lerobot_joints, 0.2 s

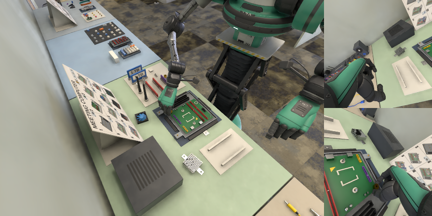R joints 34 32 -58 96 23 -58 35, 493 -66 24, 1 -1 -100, 93 36 1, 5, tips 14 33 125, 17 59 126, 6 45 69, -10 42 62, -22 40 56. L joints -6 57 12 129 49 -79 26, 414 329 214, 0 0 -100, -100 2 0, 24, tips 17 -20 107, 16 -74 108, 6 -44 74, -10 -40 66, -21 -39 59. Torso joints 382. Base. Camera 846 295 703, -39 -47 -79, -72 69 -5
{"right_j1.pos": 34.2, "right_j2.pos": 31.9, "right_j3.pos": -57.5, "right_j4.pos": 96.0, "right_j5.pos": 23.1, "right_j6.pos": -57.9, "right_j7.pos": 35.3, "right_grip.pos": 5, "right_thumb_x.pos": 14.4, "right_thumb_y.pos": 32.7, "right_thumb_z.pos": 124.6, "right_index_x.pos": 16.9, "right_index_y.pos": 59.4, "right_index_z.pos": 125.8, "right_middle_x.pos": 6.4, "right_middle_y.pos": 45.1, "right_middle_z.pos": 69.1, "right_ring_x.pos": -9.6, "right_ring_y.pos": 42.0, "right_ring_z.pos": 61.8, "right_little_x.pos": -21.7, "right_little_y.pos": 40.3, "right_little_z.pos": 56.2, "left_j1.pos": -5.9, "left_j2.pos": 57.2, "left_j3.pos": 12.0, "left_j4.pos": 129.0, "left_j5.pos": 49.1, "left_j6.pos": -78.7, "left_j7.pos": 25.8, "left_grip.pos": 25, "left_thumb_x.pos": 16.5, "left_thumb_y.pos": -19.6, "left_thumb_z.pos": 106.7, "left_index_x.pos": 16.4, "left_index_y.pos": -74.5, "left_index_z.pos": 107.7, "left_middle_x.pos": 6.2, "left_middle_y.pos": -43.6, "left_middle_z.pos": 73.9, "left_ring_x.pos": -9.9, "left_ring_y.pos": -40.4, "left_ring_z.pos": 65.7, "left_little_x.pos": -21.4, "left_little_y.pos": -39.3, "left_little_z.pos": 59.3, "t1.pos": 382.1, "forward.pos": 0.0, "left.pos": 0.0, "turn_left.pos": 0.0}

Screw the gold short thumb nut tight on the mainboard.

{"right_j1.pos": 34.2, "right_j2.pos": 31.9, "right_j3.pos": -57.5, "right_j4.pos": 96.1, "right_j5.pos": 23.0, "right_j6.pos": -57.9, "right_j7.pos": 35.5, "right_grip.pos": 11, "right_thumb_x.pos": 17.4, "right_thumb_y.pos": 28.0, "right_thumb_z.pos": 124.7, "right_index_x.pos": 15.0, "right_index_y.pos": 63.4, "right_index_z.pos": 125.8, "right_middle_x.pos": 6.4, "right_middle_y.pos": 45.1, "right_middle_z.pos": 68.2, "right_ring_x.pos": -9.7, "right_ring_y.pos": 42.0, "right_ring_z.pos": 61.3, "right_little_x.pos": -21.5, "right_little_y.pos": 40.3, "right_little_z.pos": 56.3, "left_j1.pos": -5.9, "left_j2.pos": 57.2, "left_j3.pos": 12.0, "left_j4.pos": 129.0, "left_j5.pos": 49.1, "left_j6.pos": -78.7, "left_j7.pos": 25.8, "left_grip.pos": 26, "left_thumb_x.pos": 16.8, "left_thumb_y.pos": -19.4, "left_thumb_z.pos": 106.7, "left_index_x.pos": 16.4, "left_index_y.pos": -74.3, "left_index_z.pos": 107.6, "left_middle_x.pos": 6.2, "left_middle_y.pos": -43.7, "left_middle_z.pos": 73.9, "left_ring_x.pos": -9.9, "left_ring_y.pos": -40.4, "left_ring_z.pos": 65.8, "left_little_x.pos": -21.2, "left_little_y.pos": -39.3, "left_little_z.pos": 59.4, "t1.pos": 382.1, "forward.pos": 0.0, "left.pos": 0.1, "turn_left.pos": 0.0}
